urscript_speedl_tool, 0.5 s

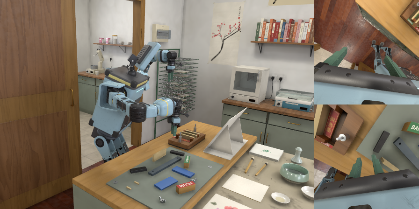R 138 611 1546, 1 100 1, 22 0 -98, 30. L 134 341 2154, 0 100 0, -25 0 -97, 110. Base. Camera 742, 1 26 97, 100 -4 0

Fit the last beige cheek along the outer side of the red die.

speedl(in_tool([-0.186, 0.154, 0.075, 0.00, -0.01, -1.08]), a=5) # right
rq_move(185) # right
speedl(in_tool([0.000, 0.000, 0.000, 0.00, 0.00, 0.00]), a=5) # left
rq_move(0) # left
set_base([0.000, 0.000, 0.000])
